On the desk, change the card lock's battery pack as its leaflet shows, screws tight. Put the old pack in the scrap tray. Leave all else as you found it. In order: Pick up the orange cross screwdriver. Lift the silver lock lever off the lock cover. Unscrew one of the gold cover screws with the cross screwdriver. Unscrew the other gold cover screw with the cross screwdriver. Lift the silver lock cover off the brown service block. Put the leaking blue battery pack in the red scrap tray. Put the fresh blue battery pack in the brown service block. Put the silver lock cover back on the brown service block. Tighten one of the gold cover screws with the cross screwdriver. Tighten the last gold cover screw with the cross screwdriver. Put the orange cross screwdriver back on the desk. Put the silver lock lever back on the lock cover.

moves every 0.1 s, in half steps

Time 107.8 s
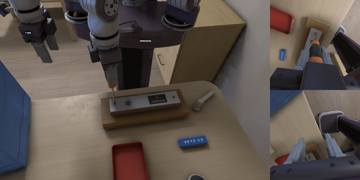C552 R433594360500600500505500600052e447485404 L485597339501600499476501597030e520496379

L501498502500618500500
L501500502500618500500
L503500500500618500500
L503498500500618500500
L501498502500618500500
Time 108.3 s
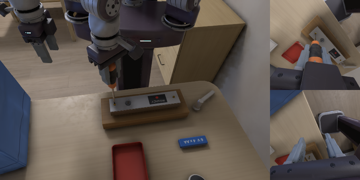C552 R433594360500600500505500600052e447485404 L485597339500600499576501565030e521496379

L501498502500618500500
L501498502500610500500
L502498503500568500500
L502500503500526500500
hold
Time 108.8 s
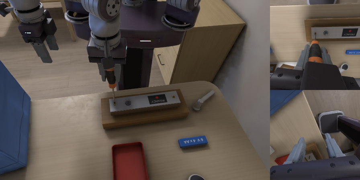C552 R433594360500600500505500600052e447485404 L485597339499600499600501495030e521496379

L501498502
hold
hold
L501502502
L501504502
L501506502
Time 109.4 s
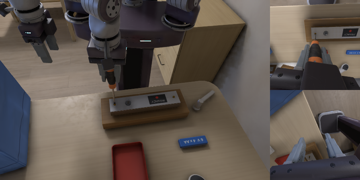C552 R433594360500600500505500600052e447485404 L484598339499600500600501495030e520496379

L501506502
L501504502500502500500
hold
hold
L504502502500450500500
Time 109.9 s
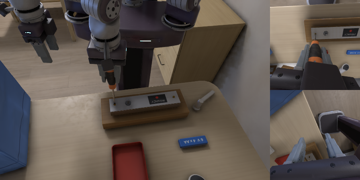C552 R433594360500600500505500600052e447485403 L484598339500600500600500499030e520497378

L504502502500400500500
L504502502500380500500
L504502502500380500500
L501502502500380500500
L501502502500380500500e501506502
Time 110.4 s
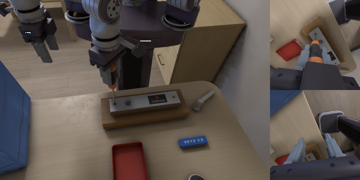C552 R433594360500600500505500600052e447485404 L485598339500600499547501588030e520496379

Re501502502 L503502500500380500500
L503502500500378500500
L503502500500378500500
L503502500500380500500
L503502500500380500500
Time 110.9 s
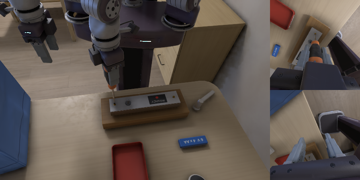C552 R433594360500600500505500600052e447485404 L485598339500600500440500580030e520497379

L503502500500380500500
L504502502500380500500
L504502502499380498500
L504502502499380498500
L504502502500380500500
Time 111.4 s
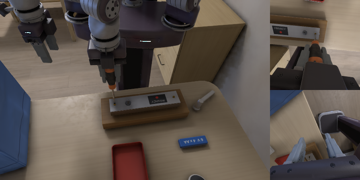C552 R433594360500600500505500600052e447485404 L484598339500600500402500482030e520497378

L504502502500380500500
L504502502502380499500
L504502502502382499500
L504502502500380497500
L502500503500380497500
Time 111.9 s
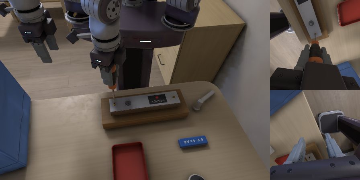C552 R433594360500600500505500600052e447485404 L484598339500600501473500404030e520497378

L504500502499390498500
L504494502500436500500
L503488500502492499500
L501488502502552499500
L500492500500596500500
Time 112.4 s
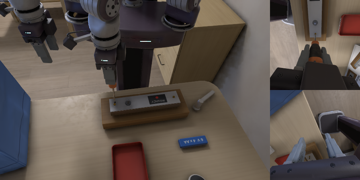C552 R433594360500600500505500600052e447485404 L485597339500600501486501401030e520496379

L501496502500614500500
L501498502500618500500
L501500502500618500500
L501498502501618502500e501504502
Re499500498 L501498502502618499500
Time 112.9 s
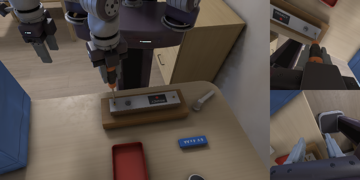C552 R433594360500600500505500600052e448485404 L485597339500600500405500468030e521496379

L503498500502618499500e501502502
Re499498496 L503498500500618500500
L501500502500618500500
L501498502500618500500
L501500502500618500500
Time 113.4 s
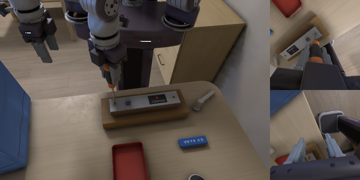C552 R433594360500600500505500600052e447485404 L485597339501600500429501570030e520496379

L501498502500618500500
L501498502500618500500
L501498502500618500500e503504500
Re500500500 L503498500500618500500
L503498500500618500500
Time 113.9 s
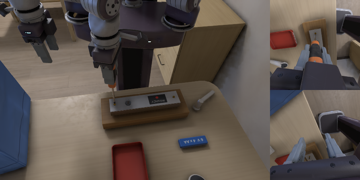C552 R433594360500600500505500600052e447485404 L485597339500600499530501595030e521496379

L501498502500618500500
L501498502500620500500
L501498502500618500500
L501498502500618500500e501504502
Re500500500 L501498502500610500500
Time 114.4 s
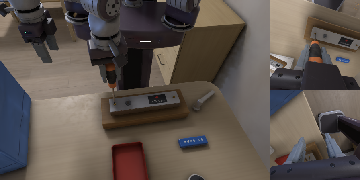C552 R433594360500600500505500600052e447485404 L485597339500600500599500516030e521496379

L501498502500570500500
hold
L501500502500504500500
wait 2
L501500502
L501504502
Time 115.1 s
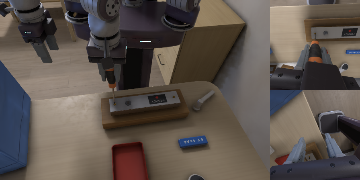C552 R433594360500600500505500600052e447485404 L484597339500600500600500495030e520496379

L501506502
L502508503
hold
hold
hold
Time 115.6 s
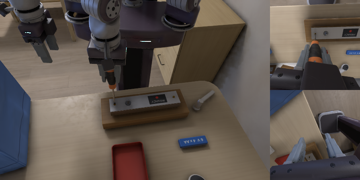C552 R433594360500600500505500600052e447485404 L484598339500600499600500495030e520497378

L502502503501452502500
L504502502501402502500
L502502503500382500500
L501502502500380500500
L501502502500378500500
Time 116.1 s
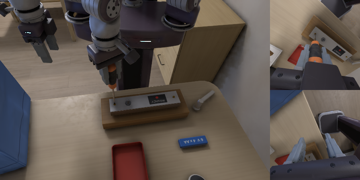C552 R433594360500600500505500600052e447485404 L485598339500600499574501568030e520496379

L503502500500378500500
L503502500500380500500
L503502500500380500500e500506500
Re500500500 L503502500500378500500
L504502502500378500500
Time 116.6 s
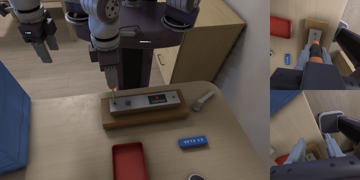C552 R433594360500600500505500600052e447485404 L485598339500600499471501596030e520497379

L504502502500380500500
L503502500500380500500
L503500500500380500500
L503500500500380500500
L504500502499380498500
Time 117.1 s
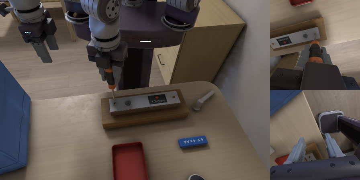C552 R433594360500600500505500600052e447485404 L485598339500600500401500515030e520497378

L504500502499382498500
L504500502502382499500
L504500502502380499500e500506500
Re500500500 L504500502502380499500
L504500505499380498500
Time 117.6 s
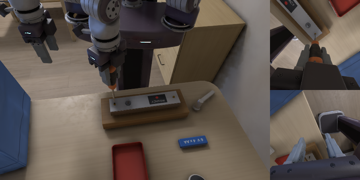C552 R433594360500600500505500600052e448485404 L485598339499600501443500418030e520497378

L502500503500380497500
L502500503502390499500
L504494502502436499500
L501488502502492499500
L501486502502552499500
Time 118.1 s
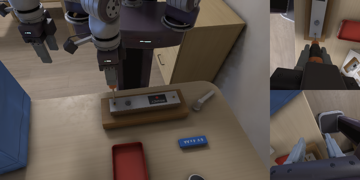C552 R433594360500600500505500600052e447485404 L485597339500600501510501400030e520496379

L501492502500596500500
R501498502 L501496502500614500500
L501498502501616502500
L503500500501618502500
L503500500500618500500e501504502
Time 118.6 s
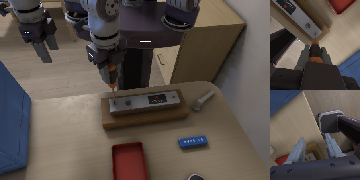C552 R433594360500600500505500600052e447485404 L485596339500600501421500439030e521496379

Re500500500 L501498502500618500500
L501498502502618499500
L501498502502618499500
L501498502500618500500
L501498502500618500500
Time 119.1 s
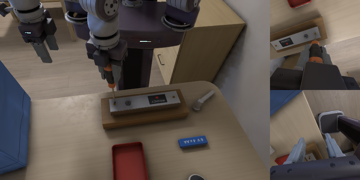C552 R433594360500600500505500600052e447485404 L485596339501600500410501543030e520496379

L503498500500618500500
L503498500500618500500e502504503
Re500500500 L501498502500618500500
L501498502500618500500
L501498502500618500500
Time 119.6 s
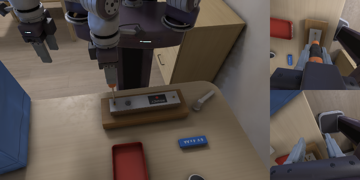C552 R433594360500600500505500600052e447485404 L485596339500600499498501600030e521496379

L501500502500618500500
L501498502500618500500
L501500502500618500500
L501500502500618500500e503504500
Re500500500 L501498502500618500500
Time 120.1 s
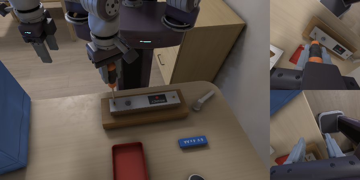C552 R433594360500600500505500600052e447485404 L484597339500600500588500547030e521496379

L501498502500610500500
L501498502500570500500
L503498500501526502500
hold
L501498502500500500500
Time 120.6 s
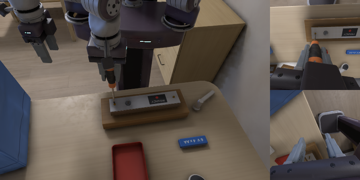C552 R433594360500600500505500600052e447485404 L485597339499600500600501495030e521496379

hold
hold
L501502502
L502506503
L502508503
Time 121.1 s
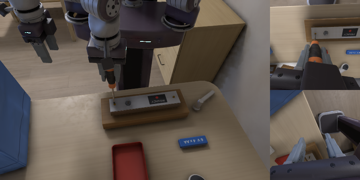C552 R433594360500600500505500600052e447485404 L484597339499600500600501495030e520496379

L504506502
L502504503
L502502503
hold
hold
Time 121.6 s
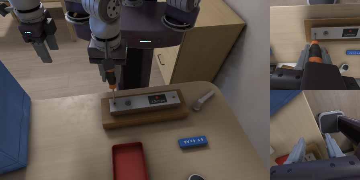C552 R433594360500600500505500600052e447485404 L485598339499600499600501495030e520496379

L502502503500452500500
L502502503500402500500
L502502503500382500500
L503502500501380502500
L503502500501378502500
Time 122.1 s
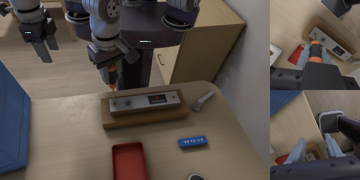C552 R433594360500600500505500600052e447485404 L485598339499600499573501568030e521496379

L503502500500378500500e500506500
Re500500500 L501502502500380500500
L501502502500380500500
L503502500500380500500
L503502500502380499500
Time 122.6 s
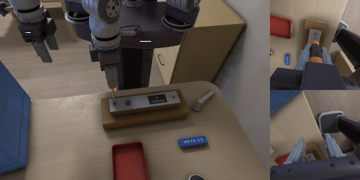C552 R433594360500600500505500600052e447485404 L485598339500600499470501595030e520496379

L503502500502380499500
L504502502500380500500
L504502502500380500500
L504502502500380500500
L504502502502380499500
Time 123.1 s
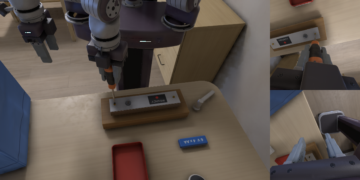C552 R433594360500600500505500600052e447485404 L485598339500600500401500515030e520496378

L504502502502380499500e500506500
Re500500500 L504502502502380499500
L505502504500380497500
L505500504500382497500
L505500504502382499500
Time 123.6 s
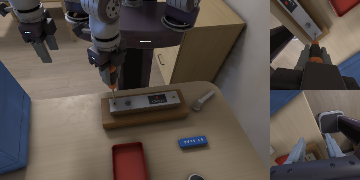C552 R433594360500600500505500600052e447485404 L485598339500600500443500418030e520496378

L505500504502380499500
L504500505502388499500
L502494503502436499500
L501488502502494499500
L501488502502552499500
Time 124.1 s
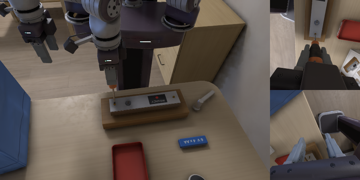C552 R433594360500600500505500600052e447485404 L485597339500600501509501400030e521496379

L501492502500596500500
L501496502500614500500
L501498502500618500500
L501498502500618500500e501504502
Re500500500 L501498502500618500500
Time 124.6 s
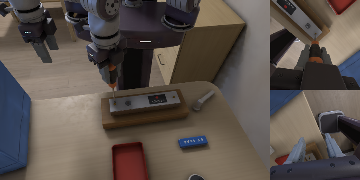C552 R433594360500600500505500600052e447485404 L485596339500600500421500439030e521496379

L501498502502618499500
L503498500502618499500
L502500499500618500500
L501498502500618500500
L501498502500618500500
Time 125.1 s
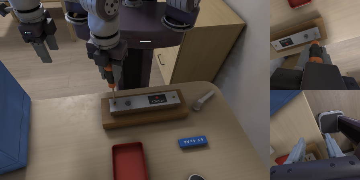C552 R433594360500600500505500600052e447485404 L485596339501600500410501543030e521496379

L501498502500618500500e501504502
Re500500500 L501498502502618499500
L501498502502618499500
L501498502500618500500
L503500500500618500500
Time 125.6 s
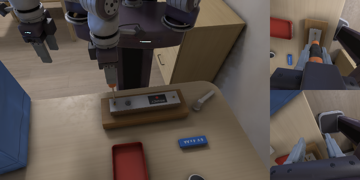C552 R433594360500600500505500600052e447485404 L485596339501600500498500600030e521496379

L501498502500618500500
L501498502500618500500e502504503
Re500500500 L501498502501620502500
L501498502501618502500
L501498502500618500500
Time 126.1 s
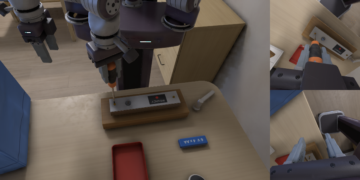C552 R433594360500600500505500600052e447485404 L485596339499600500588501547030e521496379

L501500502500610500500
L501498502500570500500
hold
hold
L503500500500500500500
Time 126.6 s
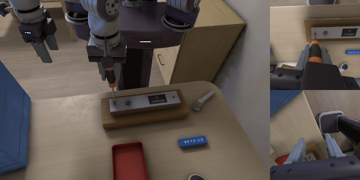C552 R433594360500600500505500600052e447485404 L484596339500600500600500496030e521496379

hold
L501498502
hold
hold
L501502502
L501504502
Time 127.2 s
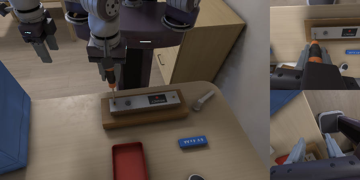C552 R433594360500600500505500600052e447485404 L485597339500600500600500496030e521496379

L502506503
L502508503500502500500
hold
hold
hold
L504504502501450502500
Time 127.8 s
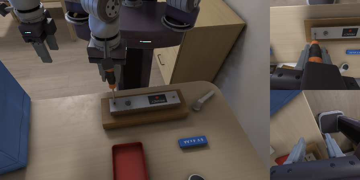C552 R433594360500600500505500600052e447485404 L484598339500600499600500495030e520496379

L504504502501400502500
Re500498500 L501502502500382500500e502508503
L501502502500380500500
L501502502500380500500
L503502500500380500500
